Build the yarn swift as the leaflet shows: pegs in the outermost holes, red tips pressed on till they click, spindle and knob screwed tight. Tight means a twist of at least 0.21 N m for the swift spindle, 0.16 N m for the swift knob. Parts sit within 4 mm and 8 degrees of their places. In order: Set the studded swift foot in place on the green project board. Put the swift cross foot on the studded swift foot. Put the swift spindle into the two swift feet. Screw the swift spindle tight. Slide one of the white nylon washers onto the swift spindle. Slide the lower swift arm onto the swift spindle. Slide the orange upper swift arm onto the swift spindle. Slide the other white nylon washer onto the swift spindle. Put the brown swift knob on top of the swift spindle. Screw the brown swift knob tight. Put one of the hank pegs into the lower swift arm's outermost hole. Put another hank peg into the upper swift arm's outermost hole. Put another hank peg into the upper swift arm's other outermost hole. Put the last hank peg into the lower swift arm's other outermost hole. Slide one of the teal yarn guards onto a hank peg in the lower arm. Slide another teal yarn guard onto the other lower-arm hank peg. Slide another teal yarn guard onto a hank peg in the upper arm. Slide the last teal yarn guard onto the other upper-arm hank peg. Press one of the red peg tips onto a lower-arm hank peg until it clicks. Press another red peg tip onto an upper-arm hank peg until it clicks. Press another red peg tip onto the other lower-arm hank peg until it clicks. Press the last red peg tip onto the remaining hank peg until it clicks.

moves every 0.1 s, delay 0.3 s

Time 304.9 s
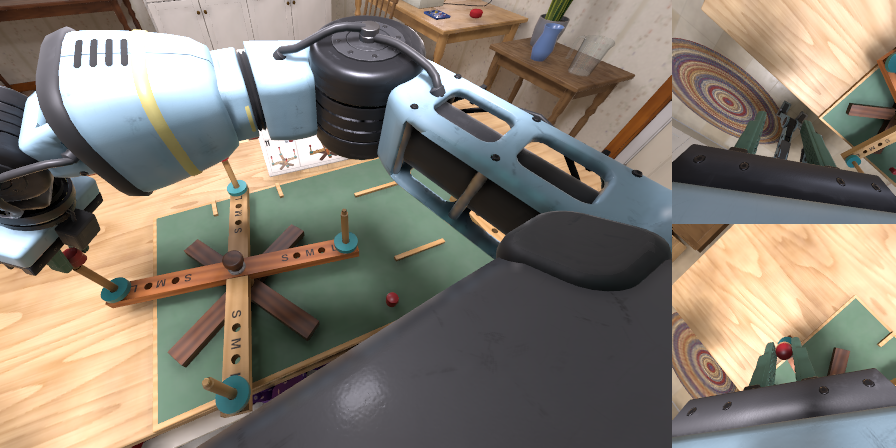C552 R405581300457590506513499599022e504530315 L396575237500600500563500578049e369538168 E470551

hold
hold
hold
hold
hold
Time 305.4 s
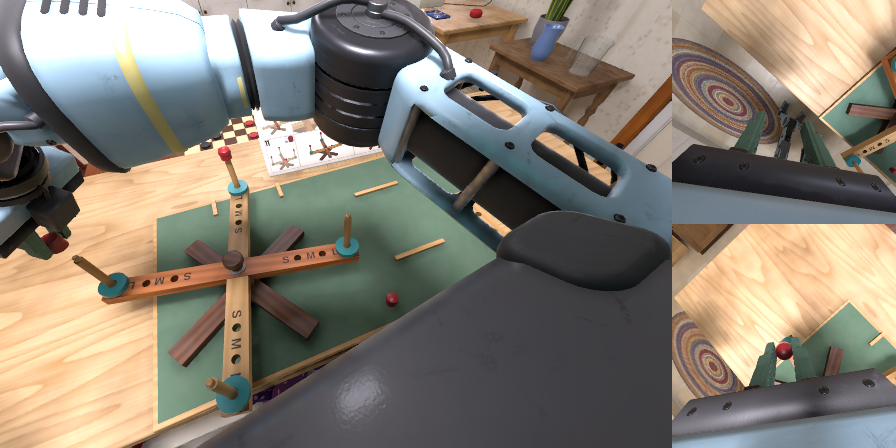C552 R405575300457590506513499599022e504527315 L396575237500600500563500578049e369538168 E470551

hold
R500506500
R499510500
R499508500
R499505500
R500515500
R500525500
R500519501
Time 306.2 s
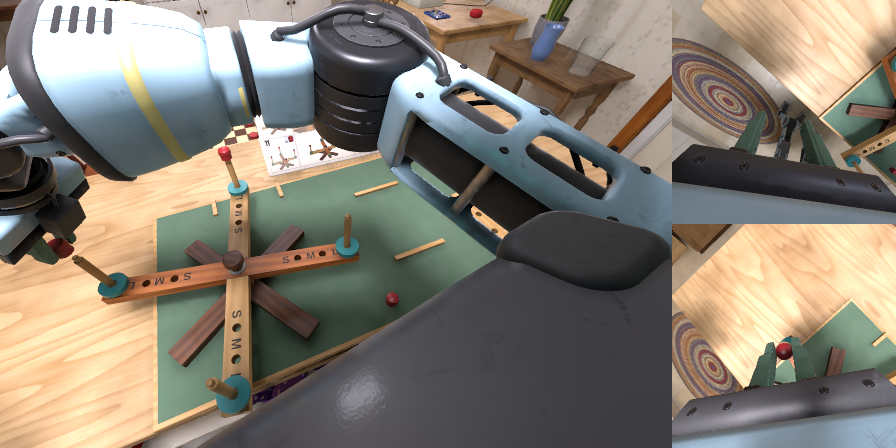C552 R405578300457590506513500599022e504529315 L396575237500600500563500578049e369538168 E470551

hold
R501502500
hold
hold
hold
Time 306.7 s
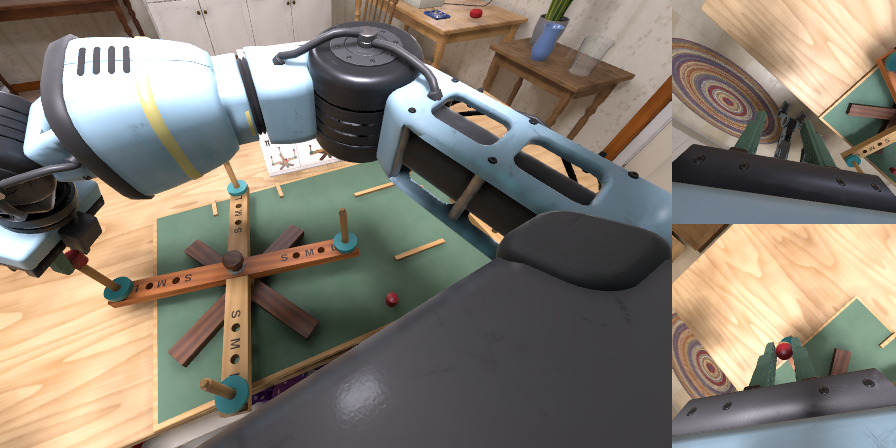C552 R404585300457590506513500599022e504532315 L396575238500600500563500578049e369538168 E470551

hold
R501491501
R501481501
R500476501
R501478500
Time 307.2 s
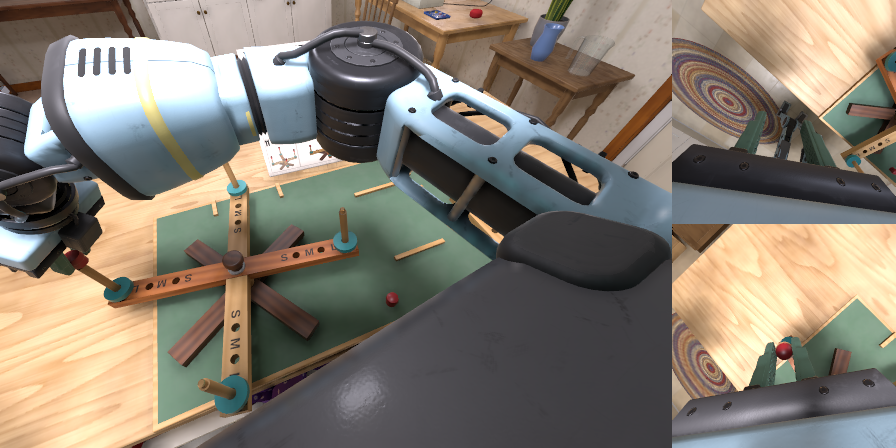C552 R405583300457590506513500599022e504531315 L396575237500600500563500578049e369538168 E470551

R500486500
hold
R500500500
hold
hold
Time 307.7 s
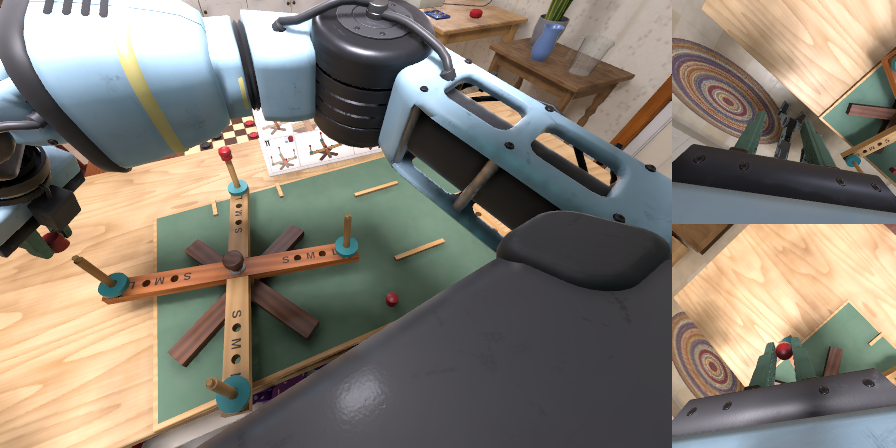C552 R405575300457590506513499599022e504527315 L396575237500600500563500578049e369538168 E470551

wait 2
R499506499
R498510499
R498508499
R499505500
R500514500
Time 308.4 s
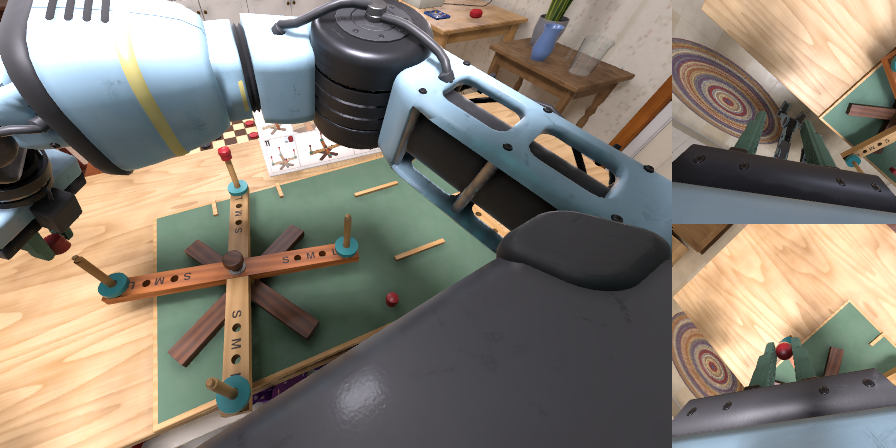C552 R405577300457590506513500599022e504528315 L396575237500600500563500578049e369538168 E470551

R500525500e499509501
R500520500
hold
hold
R501502501
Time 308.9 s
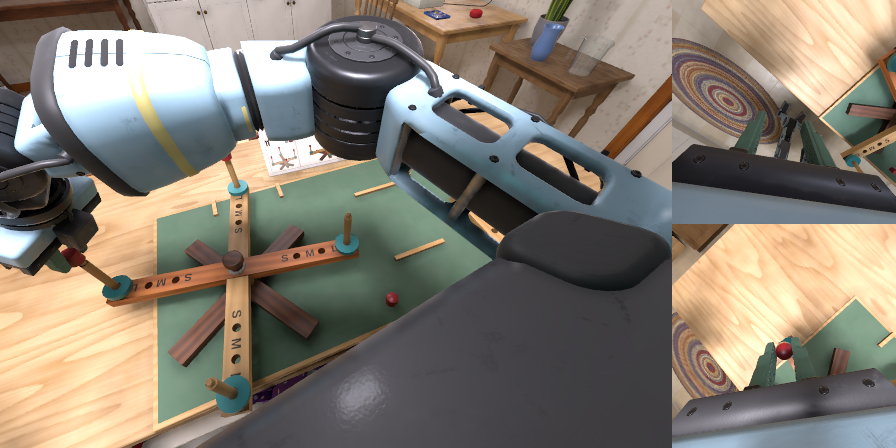C552 R404585300457590506513500599022e503531315 L396575238500600500563500578049e369538168 E470551

hold
hold
hold
R500492501
R501481501
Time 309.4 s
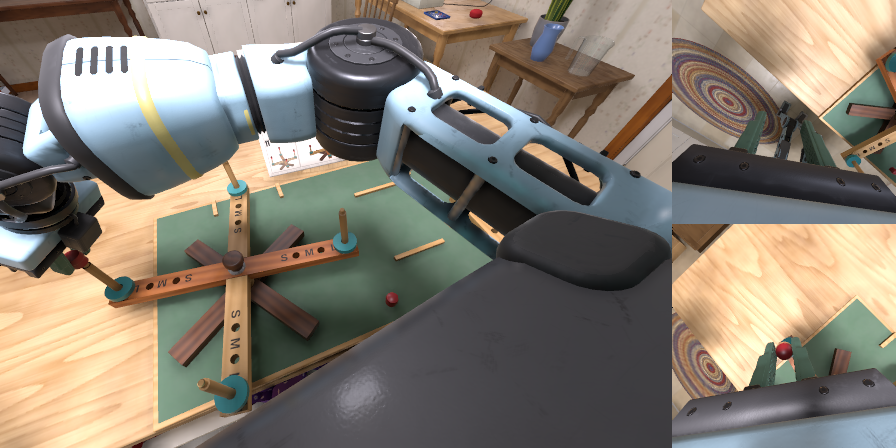C552 R404585300457590506513500599022e504532315 L396575238500600500563500578049e369538168 E470551

R501476501
R501479501
R501486500
hold
R500500500
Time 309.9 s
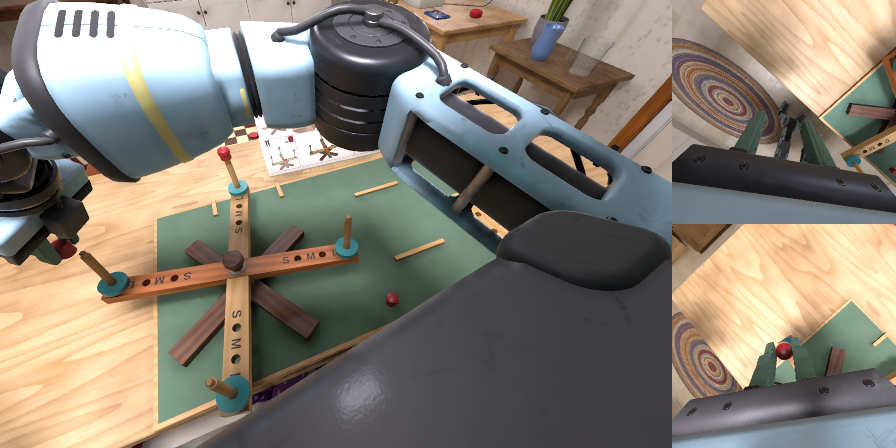C552 R405576300457590506513499599022e504527315 L396575238500600500563500578049e369538168 E470551

hold
hold
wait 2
R499505500
R499510499
R499508499
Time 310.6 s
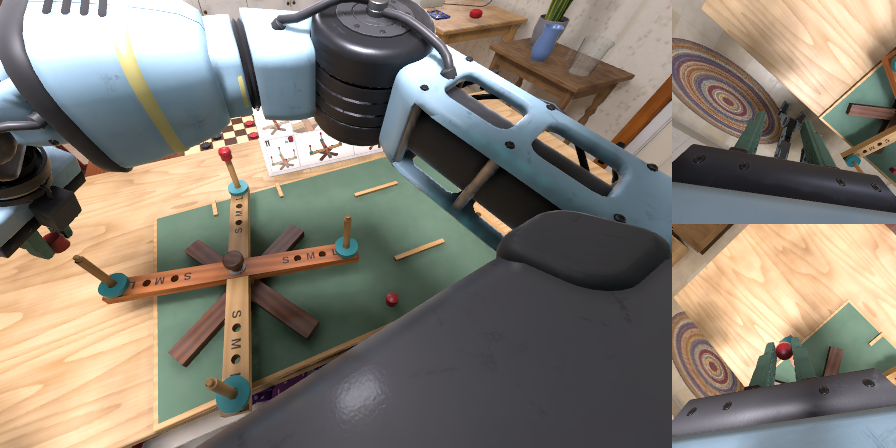C552 R405575300457590506513499599022e504527315 L396575238500600500563500578049e369538168 E470551

R500505500
R500514500
R500525500
R500519500
R500507500
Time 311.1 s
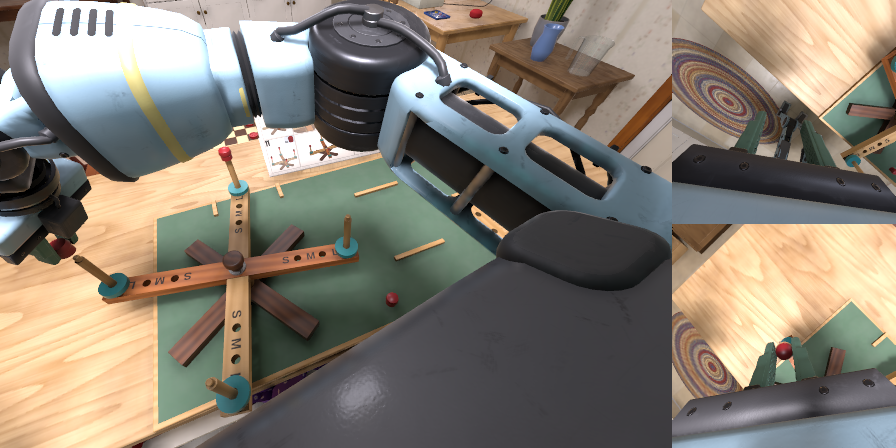C552 R405580300457590506513500599022e504529315 L396575238500600500563500578049e369538168 E470551

hold
hold
hold
hold
hold
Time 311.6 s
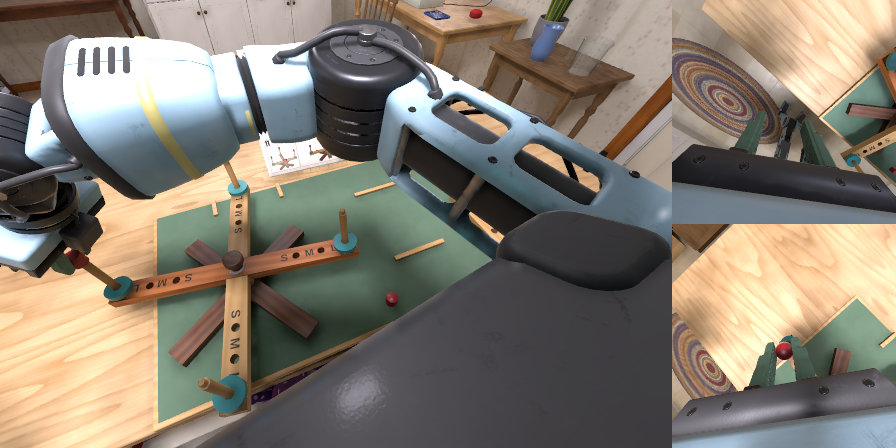C552 R404585300457590506513500599022e504532315 L396575238500600500563500578049e369538168 E470551

hold
R500491501
R501481501
R501476501
R501479501
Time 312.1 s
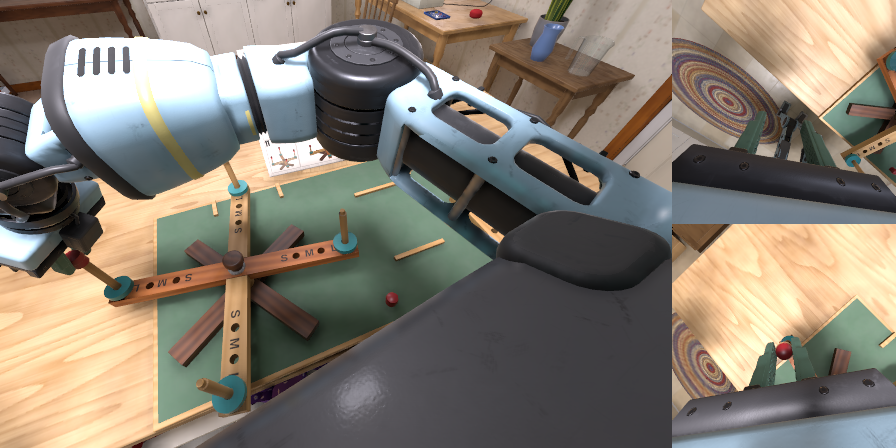C552 R405584300457590506513500599022e504531315 L396575238500600500563500578049e369538168 E470551

R500486501
hold
hold
hold
hold
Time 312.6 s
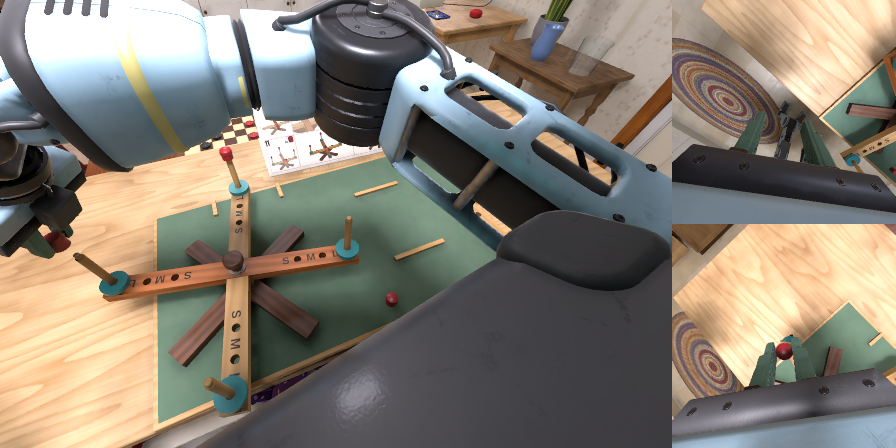C552 R405575300457590506513499599022e504527315 L396575238500600500563500578049e369538168 E470551

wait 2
R499505501
R498509502
R499508502
R500505501
R500514500
R500525500
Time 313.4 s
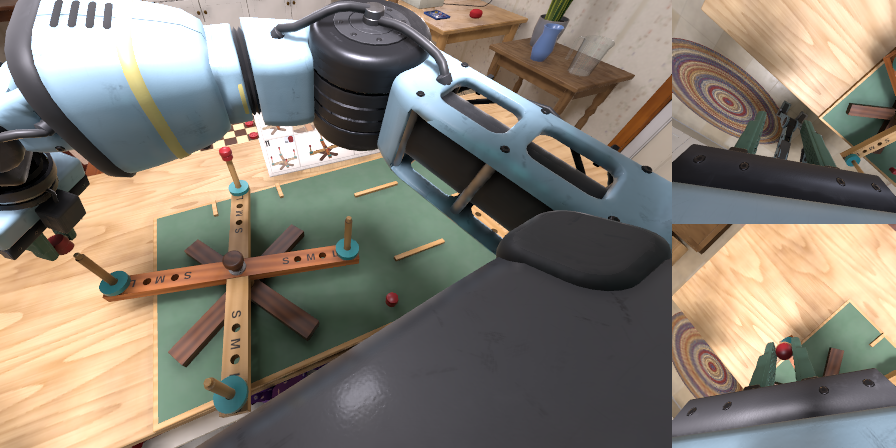C552 R404578301457590506513499599022e504528315 L396575238500600500563500578049e369538168 E470551

R500520500
hold
hold
hold
hold
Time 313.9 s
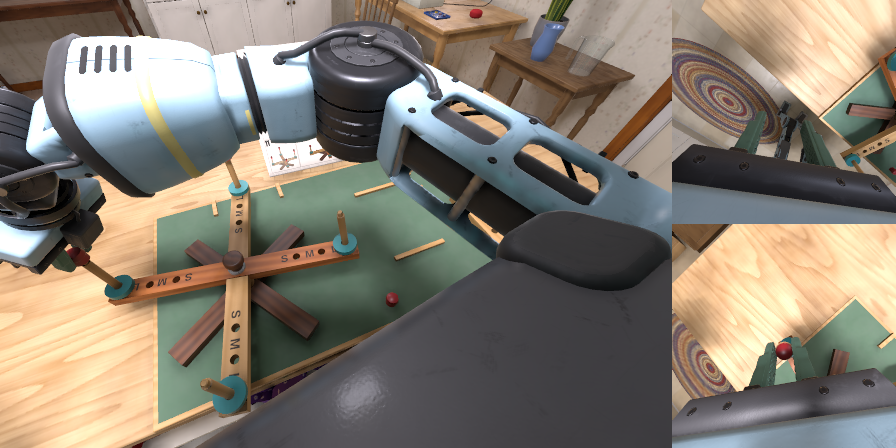C552 R404585301457590506513500599022e504532315 L396575238500600500563500578049e369538168 E470551

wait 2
R500502500
R500505500
R500507500
R500508501
R501510501
R501511501
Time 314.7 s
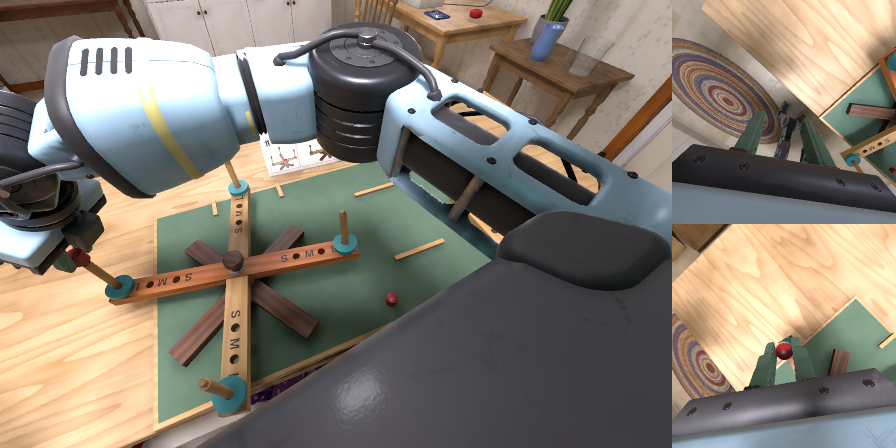C552 R404585301456590506513500599022e504533315 L396575238500600500563500578049e369538168 E470551

R501512500
R500511500
R501512501
R500500501500500500500
R500499501500500499500
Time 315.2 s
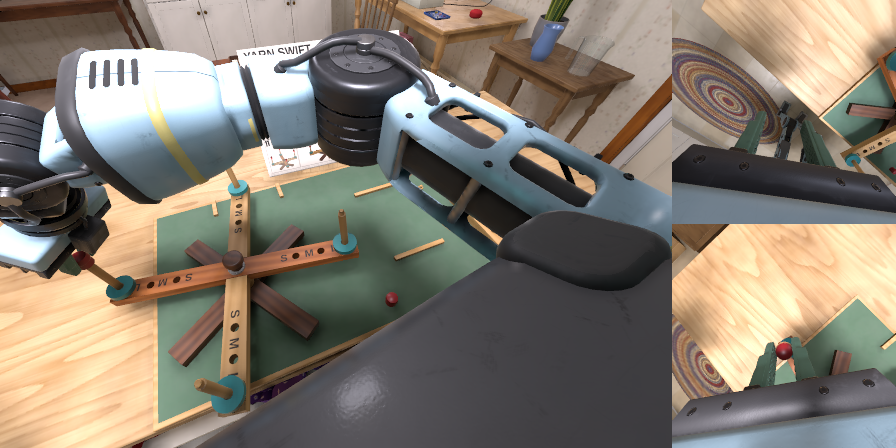C552 R404587301456589506513499599022e504534316 L396575238500600500563500578049e369538168 E470551

hold
hold
hold
hold
R501495500499500499500
